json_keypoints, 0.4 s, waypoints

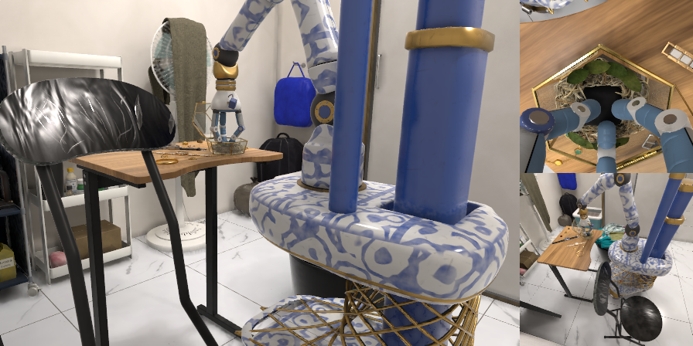R 445 -20 725, 0 0 -100, 87 50 0, 13, tips 0 -15 146, 13 7 146, -13 8 146. Base. Camera -406 757 875, 66 -72 -21, -74 -68 2
{"arm": {"points": [445.7, -20.5, 844.6, 430.7, -28.8, 724.7, 459.6, -12.0, 724.5], "thumb": [0.0, -15.0, 146.2], "index": [12.6, 7.3, 146.3], "middle": [-12.5, 7.6, 146.2]}, "base": [0.0, 0.0, 0.000]}

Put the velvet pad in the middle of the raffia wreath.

{"arm": {"points": [442.7, -20.2, 867.1, 425.1, -29.9, 747.2, 459.1, -10.2, 747.0], "thumb": [0.0, -16.9, 147.4], "index": [15.2, 8.2, 147.0], "middle": [-15.0, 9.3, 147.9]}, "base": [0.1, 0.0, 0.000]}
